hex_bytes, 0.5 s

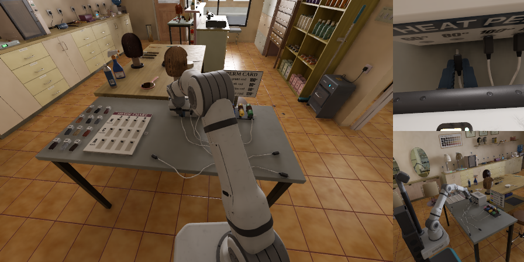R -87 553 719, 5 93 37, 99 -1 -10, 13. Base. Camera 609, 0 69 72, 100 0 0

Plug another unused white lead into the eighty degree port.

8C180C820800800800FFF800800800
